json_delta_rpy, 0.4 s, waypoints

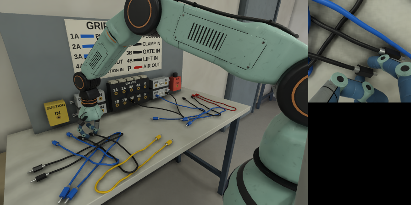R 592 221 14, 8 3 -100, 95 31 9, 33, tips 0 28 102, 20 11 146, -19 12 147. Base. Camera -57 398 413, 72 -59 -37, -63 -77 -1

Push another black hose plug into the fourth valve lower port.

{"arm": {"position": {"x": -0.9, "y": 0.9, "z": 21.2}, "rotation": {"roll": 1.3, "pitch": -4.5, "yaw": -0.1}, "thumb": {"thumb_x": 0.0, "thumb_y": 0.0, "thumb_z": -0.5}, "index": {"index_x": 0.0, "index_y": 0.0, "index_z": 1.0}, "middle": {"middle_x": -1.0, "middle_y": 0.0, "middle_z": 0.0}}, "base": {"forward": 0.0, "left": 0.1, "turn_left": 0.0}}
